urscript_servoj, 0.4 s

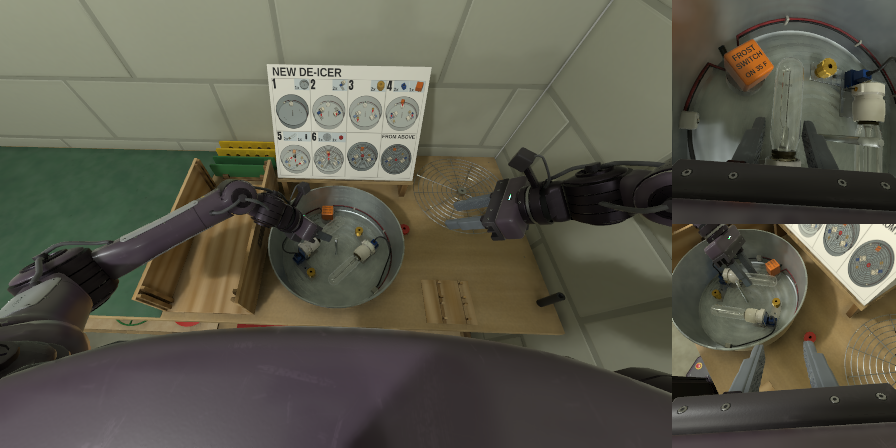R joints 108 97 -111 130 -52 13 -113, 412 -240 250, 32 56 -76, 87 -50 0, 43. L joints 38 42 -62 95 -52 -15 -102, 471 53 43, 17 -54 -82, -67 -68 31, 41. Torso joints 850. Base. Camera 123 1 685, 51 2 -86, 3 -100 0
servoj([1.8830, 1.6860, -1.9390, 2.2682, -0.9098, 0.2344, -1.9751]) # right
rq_move(156) # right
servoj([0.6682, 0.7322, -1.0791, 1.6661, -0.9004, -0.2578, -1.7797]) # left
rq_move(161) # left
set_torso([0.850])
set_base([0.000, 0.000, 0.0000])

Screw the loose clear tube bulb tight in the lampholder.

servoj([1.8829, 1.6851, -1.9391, 2.2676, -0.9096, 0.2344, -1.9746]) # right
servoj([0.6916, 0.7071, -1.3060, 1.8689, -0.5966, -0.8983, -2.0070]) # left
set_base([0.000, 0.000, -0.0002])
